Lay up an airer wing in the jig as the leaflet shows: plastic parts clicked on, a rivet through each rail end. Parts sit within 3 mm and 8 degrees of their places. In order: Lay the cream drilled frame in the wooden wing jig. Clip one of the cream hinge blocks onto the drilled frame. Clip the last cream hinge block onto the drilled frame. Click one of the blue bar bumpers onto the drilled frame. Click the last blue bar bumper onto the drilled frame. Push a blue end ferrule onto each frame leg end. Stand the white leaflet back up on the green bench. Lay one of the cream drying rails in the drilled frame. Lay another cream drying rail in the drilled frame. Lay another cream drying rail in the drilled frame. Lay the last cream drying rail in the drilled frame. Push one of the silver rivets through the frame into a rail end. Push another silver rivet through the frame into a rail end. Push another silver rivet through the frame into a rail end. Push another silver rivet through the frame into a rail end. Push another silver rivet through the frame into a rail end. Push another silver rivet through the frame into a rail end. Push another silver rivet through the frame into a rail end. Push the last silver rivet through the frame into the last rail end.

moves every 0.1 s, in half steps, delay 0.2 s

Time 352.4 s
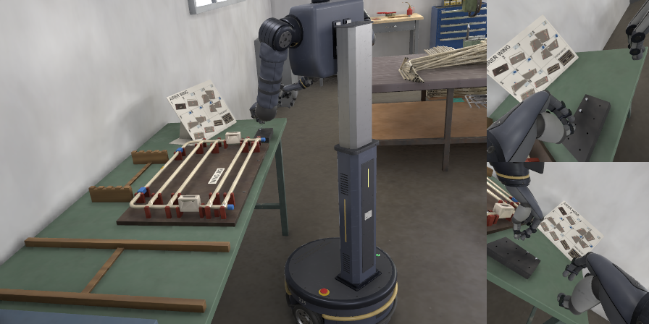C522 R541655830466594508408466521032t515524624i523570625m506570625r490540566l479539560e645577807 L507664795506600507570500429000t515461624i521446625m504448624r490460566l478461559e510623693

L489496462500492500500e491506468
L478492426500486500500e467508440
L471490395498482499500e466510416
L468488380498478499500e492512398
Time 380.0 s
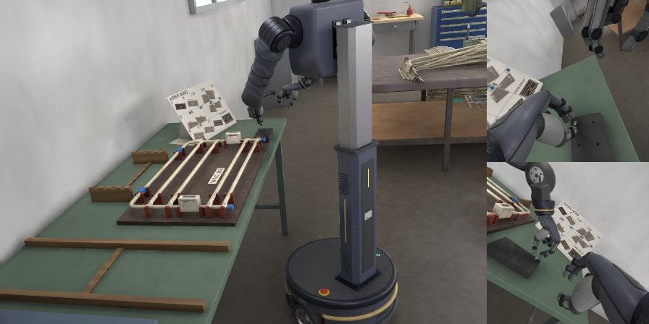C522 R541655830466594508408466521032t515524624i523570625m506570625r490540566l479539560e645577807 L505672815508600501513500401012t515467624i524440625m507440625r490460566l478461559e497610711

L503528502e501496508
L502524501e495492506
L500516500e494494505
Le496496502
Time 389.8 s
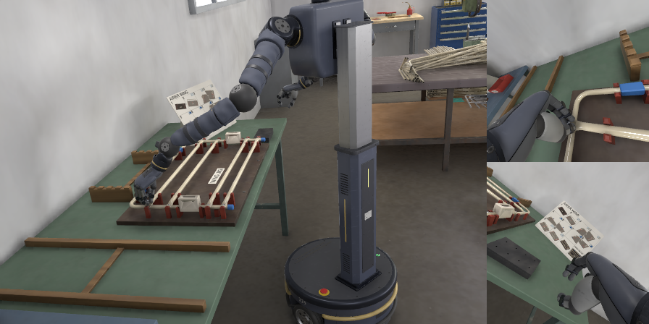C522 R541655830467594508408466521032t515524624i523570625m506570625r490540566l479539560e645577807 L392670605496600508593500536000t515461625i521446626m504447624r490460566l478461559e489586607

hold
Lt500505500i503496500m502494502
L500498500t500508500i503492500m502490502
L500496500m502491501
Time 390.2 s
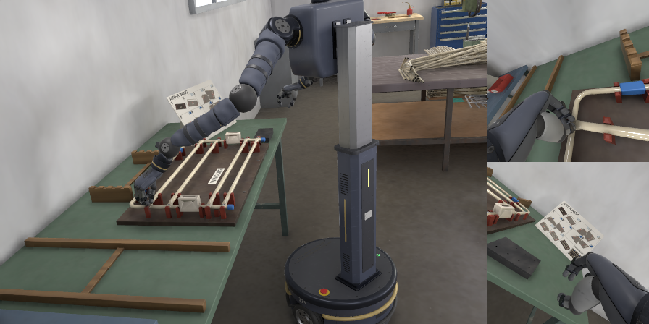C522 R541655830466594508408466521032t515524624i523570625m506570625r490540566l479539560e645577807 L392671605496600508593500536000t515461625i521446625m504447624r490460566l478461559e489586607

L500496500m501494500
L500496500m500497500
Lm500499500
hold
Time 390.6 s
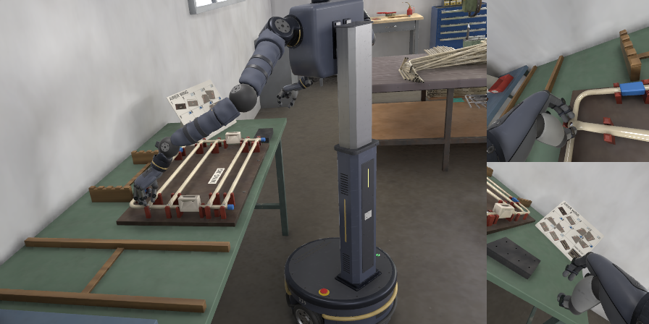C522 R541655830466594508408466521032t515524624i523570625m506570625r490540566l479539560e645577807 L392670605496600508593500536015t515468625i524438625m507438625r490460566l478461559e489586607

Lm500501500
hold
L500498500t500504500i500496500m500497500
L501494498t500513500i500488500m500488500
L501486498t500517500i500484500m500484500
L500470500t500513500m500487500
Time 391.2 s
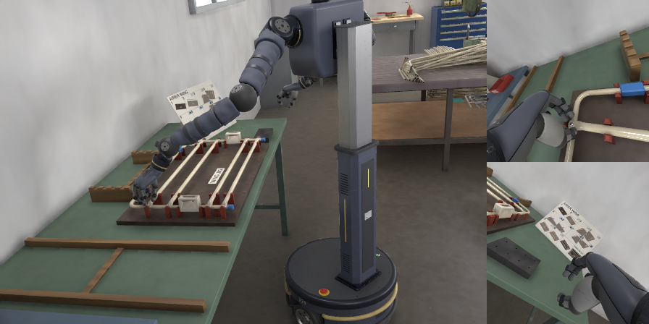C522 R541655830467594508408466521032t515524624i523570625m506570625r490540566l479539560e645577807 L392670605496600508593500536020t515471625i524436625m506436625r490460566l478461559e489586607

L500454500
L500434500
L500418503e517468475
L500408503e523490483
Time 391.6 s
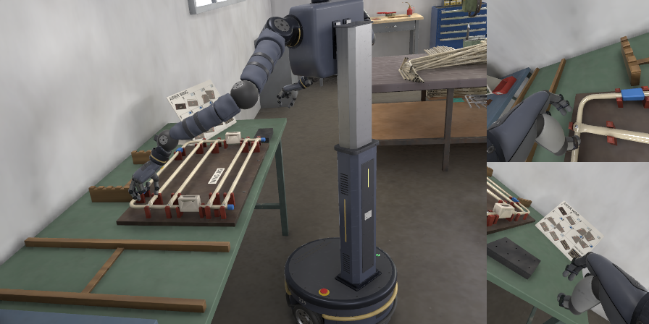C522 R541655830467594508408466521032t515524624i523570625m506570625r490540566l479539560e645577807 L392662605496600508593501536049t515485625i524421626m507421625r490460566l478461559e490583604

L500410500e526514495
L501432498e520524503
L500458500e508512503
L500482500
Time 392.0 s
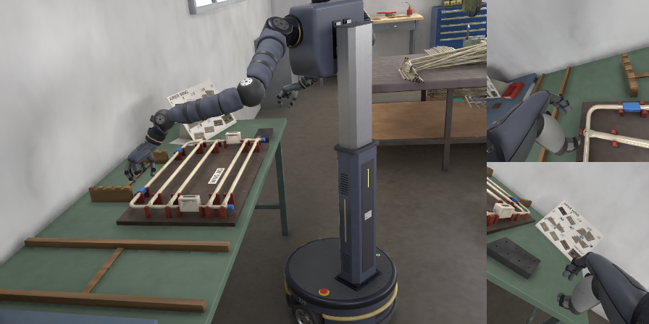C522 R541655830466594508408466521032t515524624i523570625m506570625r490540566l479539560e645577807 L392642605496600508593501536050t515486625i524421625m507420625r490460566l478461559e496582601

hold
hold
hold
hold
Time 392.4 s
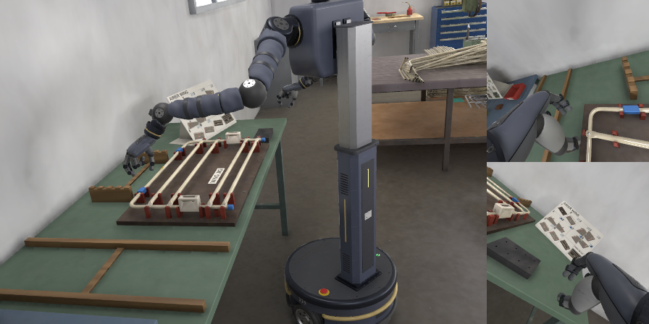C522 R541655830467594508408466521032t515524624i523570625m506570625r490540566l479539560e645577807 L392640605496600508593500536050t515486625i524421625m507420625r490460566l478461559e497582601

hold
hold
hold
hold
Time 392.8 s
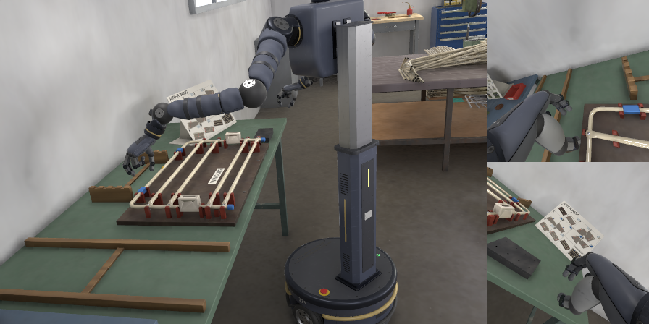C522 R541655830467594508408466521032t515524624i523570625m506570625r490540566l479539560e645577807 L392640605496600508593500536050t515486625i524421625m507420625r490460566l478461559e497582601

hold
hold
hold
hold
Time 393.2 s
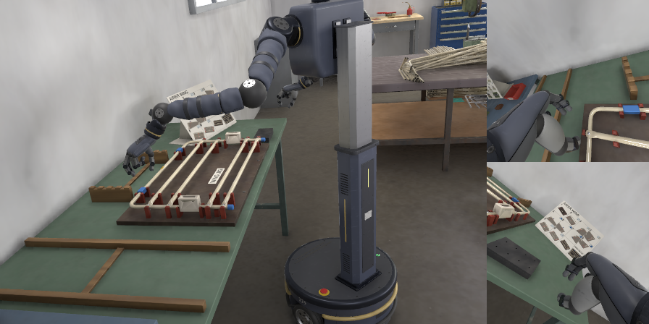C522 R541655830467594508408466521032t515524624i523570625m506570625r490540566l479539560e645577807 L392640605496600508593500536050t515486625i524421625m507420625r490460566l478461559e497582601

done
